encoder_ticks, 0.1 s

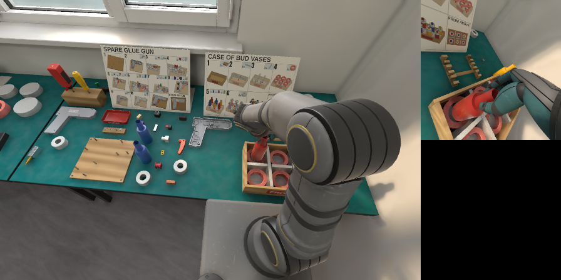R joints -22 11 -5 130 -53 48 123, 406 -6 175, 1 0 -100, 39 -92 1, 17, tips 12 24 105, 18 53 106, 3 53 105. Torso joints 532. Base. Head 4 57. Camera 9 164 770, 54 4 -84, 7 -100 0
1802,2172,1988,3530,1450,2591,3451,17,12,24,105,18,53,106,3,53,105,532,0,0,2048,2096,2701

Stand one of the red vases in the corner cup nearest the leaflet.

1795,2182,1986,3542,1424,2573,3493,2,15,40,100,17,41,102,3,49,104,532,0,0,2048,2096,2701
